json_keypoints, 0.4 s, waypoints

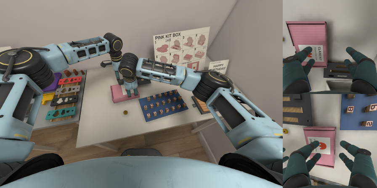R 466 62 100, 20 6 -98, -94 -27 -21, 50, tips 19 -33 132, 19 33 131, -19 33 131, -19 -32 131. L 570 130 103, 1 0 -100, 96 27 1, 83, tips 18 48 131, 19 -52 131, -19 -49 131, -19 47 131. Base. Head 0 56. Camera 126 1 561, 56 0 -83, 0 -100 0
{"right": {"points": [442.5, 54.4, 217.6, 499.4, 71.2, 107.6, 433.5, 52.5, 93.0], "thumb": [18.7, -33.5, 131.6], "index": [18.6, 32.7, 131.2], "middle": [-18.6, 32.9, 131.1], "ring": [-18.6, -32.3, 130.9]}, "left": {"points": [569.6, 130.3, 222.6, 620.0, 144.0, 102.9, 520.7, 116.5, 102.3], "thumb": [18.4, 47.6, 130.9], "index": [18.6, -51.6, 131.0], "middle": [-18.6, -49.2, 131.0], "ring": [-18.6, 47.5, 130.7]}, "base": [0.0, 0.0, 0.000], "head": [-0.001, 0.976]}

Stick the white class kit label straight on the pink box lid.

{"right": {"points": [465.0, -33.1, 267.1, 525.4, -15.3, 159.1, 459.7, -33.9, 142.2], "thumb": [18.7, -33.5, 130.7], "index": [18.6, 33.2, 131.2], "middle": [-18.6, 33.3, 131.1], "ring": [-18.6, -32.8, 131.2]}, "left": {"points": [532.5, 215.4, 260.3, 580.7, 228.9, 140.3, 484.5, 202.2, 140.2], "thumb": [18.4, 47.9, 130.9], "index": [18.6, -48.1, 130.9], "middle": [-18.6, -48.1, 131.1], "ring": [-18.6, 47.9, 130.6]}, "base": [0.2, 0.0, 0.000], "head": [-0.001, 0.974]}
